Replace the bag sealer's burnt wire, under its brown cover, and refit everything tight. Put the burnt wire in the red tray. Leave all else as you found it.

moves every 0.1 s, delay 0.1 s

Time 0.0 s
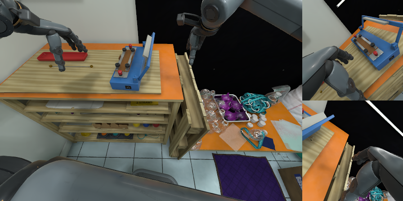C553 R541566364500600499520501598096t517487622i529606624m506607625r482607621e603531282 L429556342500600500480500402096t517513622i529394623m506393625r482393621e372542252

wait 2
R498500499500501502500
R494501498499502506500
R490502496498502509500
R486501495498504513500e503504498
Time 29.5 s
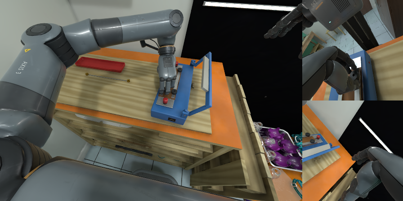C553 R595538333500600500493500600096t517487622i529606623m506607625r482607621e625535235 L510590338501600500489500599027t516475624i526431624m506431625r487460566e434537324

hold
Lt500495500i500503500m500505500
hold
Lt500495500i500503500m500505500
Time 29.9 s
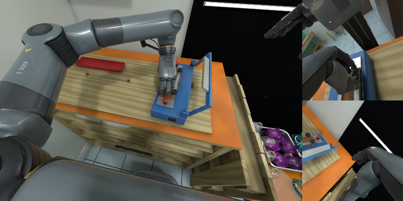C553 R595539333500600500493500600096t517487622i529606623m506607625r482607621e625535235 L510591338501600499489501599023t516472624i525433624m506434625r487460566e434537323

Lt501500500i500503500m500505500
Li500504501m500505500
Lt500499500i500499501m500501500
Lt501491498i500501499m500503498r500500499
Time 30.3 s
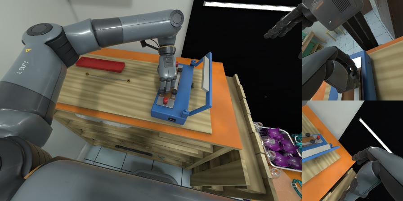C553 R595539333500600500493500600096t517487622i529606623m506607625r482607621e625535236 L510590338500600500489501599019t517472624i525435625m506438625r487460566e434537324

Lt501483495i500505498m500505497r500500497
Lt502479493i499508497m500509496
Lt502481494r500500497
L500500499500490500500i499509497m500510496r500500497
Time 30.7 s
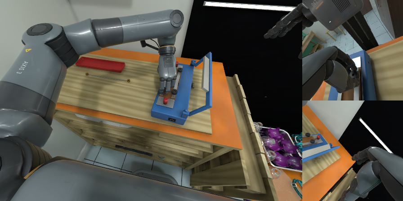C553 R595539333500600500493500600096t517487622i529606623m506607625r482607621e625535235 L510591338500600500489501599015t516469623i525435624m506438624r487459563e434537323

L500500499500473500500t502484496i499507498m500508497
L499499499500459500500t502487497i500505499m500506498r500500497
L499500499500450500500e457490485
L500500499500447500500t502486495i500506498m500507497r500499497
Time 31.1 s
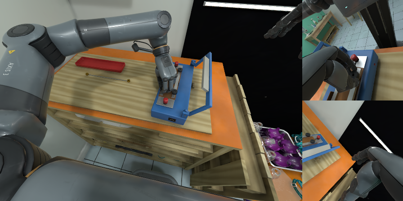C553 R595539333500600500493500600096t517487622i529606623m506607625r482607621e625535235 L510591338500600500437500578016t516469624i525435624m506438625r487459560e421535319

L500500499500446500500t502484495i499507498m500508497e460480477
L500500499500449500500t502482494i499508498m500509496r500499498
L500500500501455500500t503481494r500499498e478474479
L500500500501459500500
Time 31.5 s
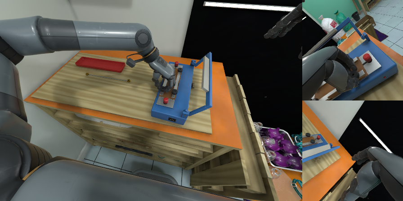C553 R595538333500600500493500600096t517487622i529606623m506607625r482607621e625535235 L510591338499600500401499513015t516469623i525436624m506439624r487458557e407525310

L500500500500461499500r500499499
L500500500500463499500
L501500499500464500500e494503497
L501501499500460500500e497521505
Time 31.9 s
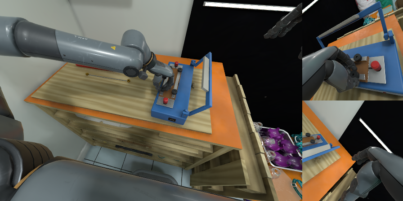C553 R595539333500600500493500600096t517487622i529606623m506607625r482607621e625535235 L510591338500600499407499464015t517469623i525435624m506438624r486457556e404521306

L501500500500453500500
L501500500500449500500
L501501500501447500500
L501500501501446500500
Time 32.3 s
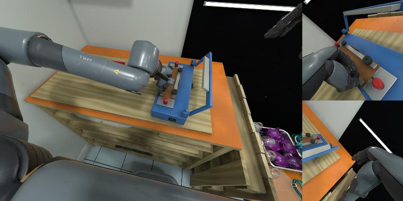C553 R595538333500600500493500600096t517487622i529606623m506607625r482607621e625535236 L511591338500600499461499408015t516468623i525435625m506438624r486457556e410527313

L501500501500445501500e550499524
L501500501500445501500e555492519
L501500501500445501500e555488513
L501500501499448501500e552476504
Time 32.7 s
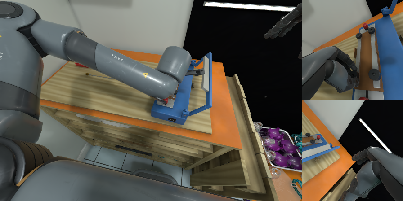C553 R595538333500600500493500600096t517487622i529606623m506607625r482607621e625535236 L511591338501600500541499409015t516469623i525436624m506438624r486457556e431525321

L501500501499453502500e548465495
L500500501500467502500e535472493
L500500501500485501500
hold
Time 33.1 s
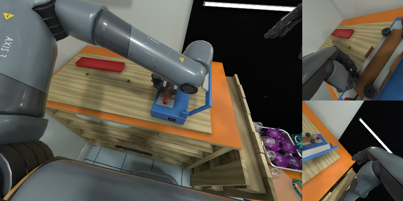C553 R595539333500600500493500600096t517487622i529606623m506607625r482607621e625535236 L510591338500600500579500439015t516469623i525436624m506438624r486457556e445515319

hold
Lt503482494
L500500501499501501500t501491498i500504499m500504498e501496498
Lt500501500i500499500m500501500e502491496
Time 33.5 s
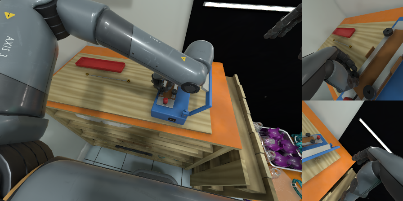C553 R595539333500600500493500600096t517487622i529606623m506607625r482607621e625535236 L511591338500600500579500439015t516469623i525436624m506438624r486457556e445515319

L500500501499502500500m500499500
L500500500499505500500t500501500i500498500m500498500e500493497
L500500500500517500500t500501500i500498500m500497500
L500500500500533500500t500503500i500496500m500496500
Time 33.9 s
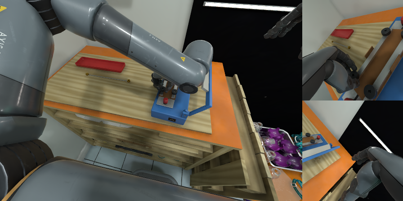C553 R595539333500600500493500600096t517487622i529606623m506607625r482607621e625535235 L511591338501600500575499433020t516471624i525434625m506436625r486457556e445511317

L500500500500545500500t500503500i500498500m500496500
L499500499500551500500
L498500499500553500500m500498500r500501504
L499500499500554500500t501501500r500501505
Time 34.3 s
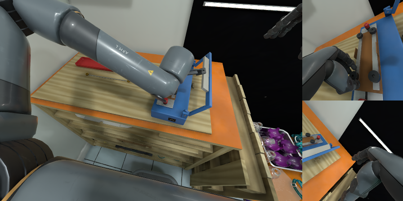C553 R595539333500600500493500600096t517487622i529606623m506607625r482607621e625535235 L511591338500600499505499400026t516474624i525431625m506432625r486457557e425512314

L499500499500555500500r500501505
L499500500500553500500r500501505e458507480
L499500501500550500500r500501505
L499500501499546500500r500501504
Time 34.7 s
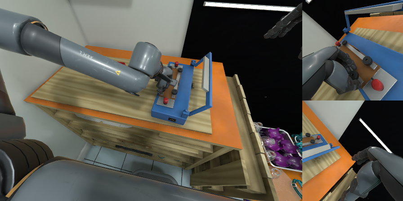C553 R595538333500600500493500600096t517487622i529606623m506607625r482607621e625535235 L511591337499600500432499427027t517475624i525431625m506431625r487459564e408515307

L499500501499541499500
L500499502499536499500
L500499502500533500500r500500501
L500500501500534500500e502514509
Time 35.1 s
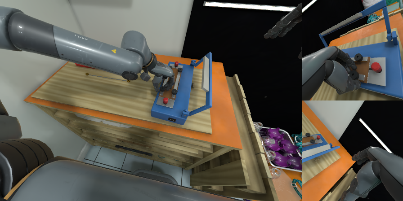C553 R595539333500600500493500600096t517487622i529606623m506607625r482607621e625535235 L510590338500600500403500475027t517475624i525431625m506431625r487460566e407514305

L500501500500537500500e499533515
L499500500500539500500e504542519
L499500500499543500500
L500500500499550500500
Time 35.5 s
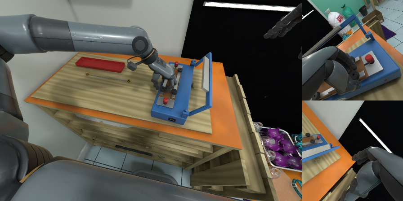C553 R595539333500600500493500600096t517487622i529606623m506607625r482607621e625535235 L510591338500600500406500533027t517475624i525431625m506431625r487460567e409529312

L501500500500554500500
L501500500500554500500e543514521
L500500500500552501500
L500500500501548501500
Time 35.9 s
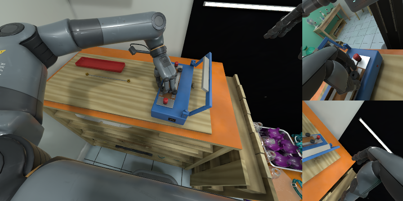C553 R595539333500600500493500600096t517487622i529606623m506607625r482607621e625535235 L510591338501600499458501591027t517475624i525431625m506431625r487460567e426537321

L500500500501535501500e532503508
L499500501501516502500
L499500501
hold
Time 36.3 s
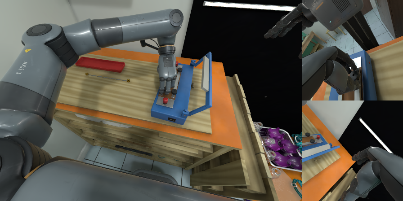C553 R595538333500600500493500600096t517487622i529606623m506607625r482607621e625535235 L510590338501600500489500599027t517475624i525431625m506431625r487460567e434537324

hold
Lt500495500i500505500m500505500
L500500499500500500500
Lt500495500i500505500m500505500
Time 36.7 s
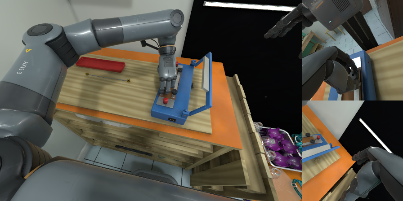C553 R595538333500600500493500600096t517487622i529606623m506607625r482607621e625535235 L510590338500600500489500599021t517472624i525435625m506435625r487460567e434537323

Lt500500499i500501500m500505500
Lm500505500
Lt500498500i500502500m500501500
Lt501490498i500505499m500503498r500500499
L500500501t502484496i499508498m500505497r500500497
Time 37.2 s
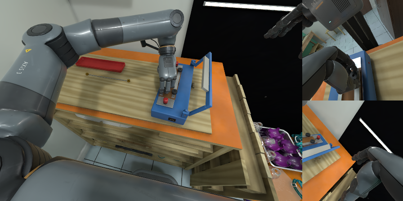C553 R595538333500600500493500600096t517487622i529606623m506607625r482607621e625535236 L510590338500600500489500599019t516472624i525436625m506438625r487460567e434537324

L500500501500490500500t501487497i500506498
L500500500500473500500t502487496i499507497m500506497r500500497
L500500499500459500500t502486496i499508497r500500497e465492490
L499500499500450500500t501487497r500500497
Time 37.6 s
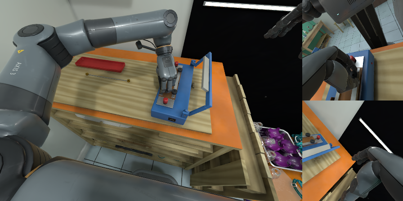C553 R595538333500600500493500600096t517487622i529606623m506607625r482607621e625535235 L510590338500600500463500593016t517470623i525436624m506439624r487460563e430537323

L500499500500447499500t502486496r500500497
L500500500500446499500t502484495i499509497m500507497r500500497e459482477
L500500500500449500500t502482494i499510497m500508497
L500500500500455500500r500499498e478474479
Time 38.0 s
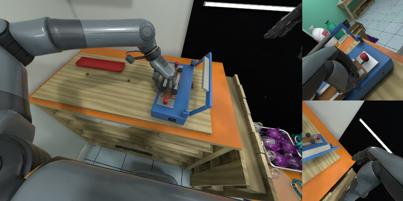C553 R595539333500600500493500600096t517487622i529606623m506607625r482607621e625535236 L510591338499600500404499529015t516469623i525436624m506438624r487460559e409529313

L500500500500459500500i499511497r500499498
L500500500500461499500t503482494
L500500500500463499500
L501500500500464500500r500499499e496503498
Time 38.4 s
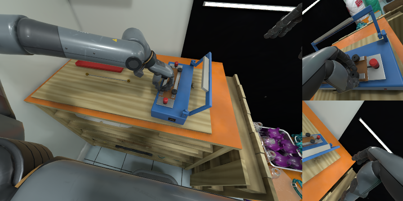C553 R595538333500600500493500600096t517487622i529606623m506607625r482607621e625535236 L510591338500600499404500471015t516469623i525436625m506438624r487459557e404521306

L501500500500459500500e498522506
L501500500500453500500
L501500500501449500500
L501500501501447500500
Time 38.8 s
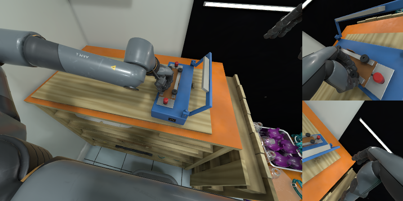C553 R595539333500600500493500600096t517487622i529606623m506607625r482607621e625535235 L511591337500600499443499418015t516469623i525436625m506438624r486458556e407527310

L501500501500445500500
L501500501500445500500e550498523
L501500501500445501500e554492519
L501500501500445502500e555487513
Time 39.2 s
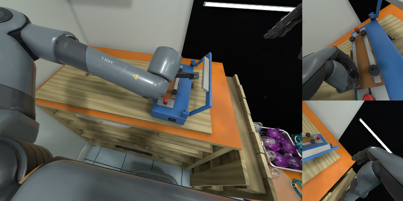C553 R595539333500600500493500600096t517487622i529606623m506607625r482607621e625535235 L511591338502600499521499402015t516469623i525437624m506439624r486458556e425527320

L501500501500448502500e553475504
L501500500499453501500e547465495
L500500500499466501500e534472493
L500500500500485501500
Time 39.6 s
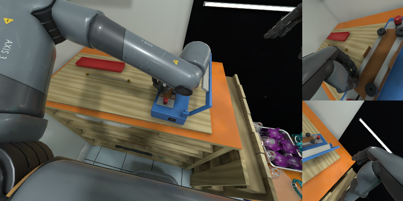C553 R595539333500600500493500600096t517487622i529606623m506607625r482607621e625535236 L511591338501600500577499437015t516469623i525437624m506439624r486458556e444515319

hold
hold
Lt503483495i499510497
Lt502492498i500505499m500504499e502496498
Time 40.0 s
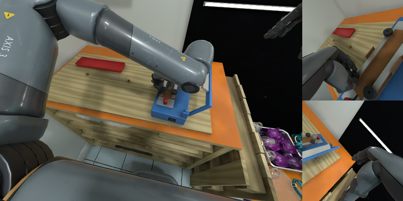C553 R595539333500600500493500600096t517487622i529606623m506607625r482607621e625535235 L511591338501600500579500439015t516469623i525437624m506439624r486458556e445515319

L501499501499501500500t500501500i500499500m500499500e503491496
L501499501499502500500e503491496
L500500500500505500500t500501500i500499500m500498500e500493497
L500500500500518500500t500501500i500498500m500498500e490494497
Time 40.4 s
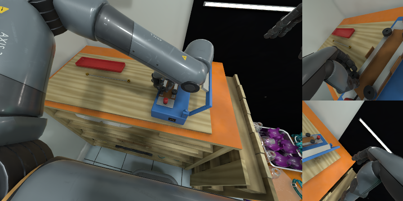C553 R595539333500600500493500600096t517487622i529606623m506607625r482607621e625535235 L511591338500600499577499436019t516471623i525435625m506437624r486458556e446511317

L500500500500533500500t500503500i500497500m500497500
L500500500500544500500t500504500m500497500e463504497
L499500499500550500500t500502500
L499500499500553499500m500498500r500501503
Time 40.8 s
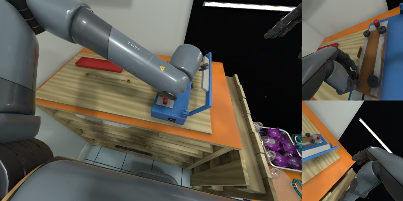C553 R595538333500600500493500600096t517487622i529606623m506607625r482607621e625535235 L511590338500600499534499406025t516475623i525432625m506433625r486458556e436511316

L499500499500554499500t501500500r500502506e447508485
L499500499500555500500r500502506
L499500499500553500500m500499500r500501506
L499500500499550499500r500500504e469504482
